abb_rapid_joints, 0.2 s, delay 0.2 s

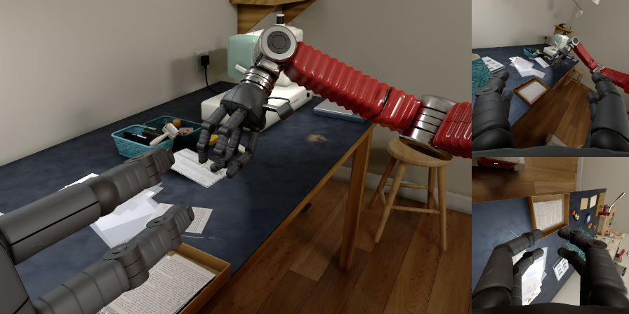R joints 64 51 -35 91 106 -89 -53, 568 -243 918, 6 71 -71, 6 70 71, 24, tips 18 -20 147, 18 20 146, -18 20 146, -18 -20 146. L joints 34 40 14 143 -85 75 -73, 411 159 1085, 46 -86 -21, -81 -50 30, 126, tips 18 74 147, 18 -74 147, -18 -74 147, -18 74 147. Torso joints 306. Camera 207 275 1226, 48 -77 -42, -85 -53 0
T_ROB_R: MoveAbsJ [64.2,51.4,-35.3,91.0,105.7,-89.0,-52.5], vmax, fine, tool0;
T_ROB_R: g_MoveTo 23.8;
T_ROB_R: Set_thumb [18.2,-19.8,146.5];
T_ROB_R: Set_index [18.4,19.9,146.4];
T_ROB_R: Set_middle [-18.4,20.0,146.4];
T_ROB_R: Set_ring [-18.4,-20.0,146.4];
T_ROB_L: MoveAbsJ [34.0,40.1,14.3,142.6,-84.9,74.6,-73.4], vmax, fine, tool0;
T_ROB_L: g_MoveTo 126.1;
T_ROB_L: Set_thumb [18.4,74.0,146.6];
T_ROB_L: Set_index [18.4,-74.1,146.5];
T_ROB_L: Set_middle [-18.4,-74.1,146.5];
T_ROB_L: Set_ring [-18.4,74.1,146.5];
Set_torso [305.7];

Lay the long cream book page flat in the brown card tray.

Stop;
